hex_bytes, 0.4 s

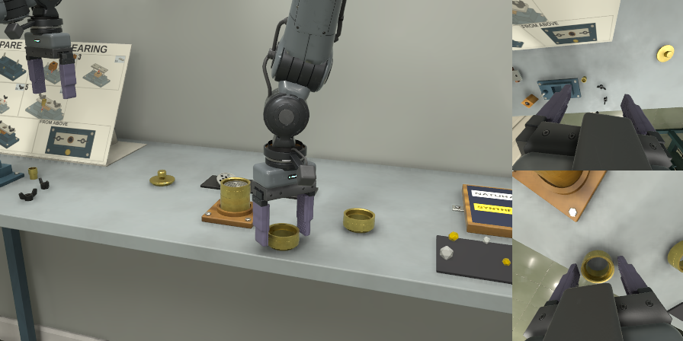R 48 389 804, 0 100 0, 88 0 48, 72. L -443 213 1144, 0 100 0, 84 0 -55, 94. Base. Camera 415, 0 33 94, 100 -1 0

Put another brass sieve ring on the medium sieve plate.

80680280480080080076B800800800800800800000800800800
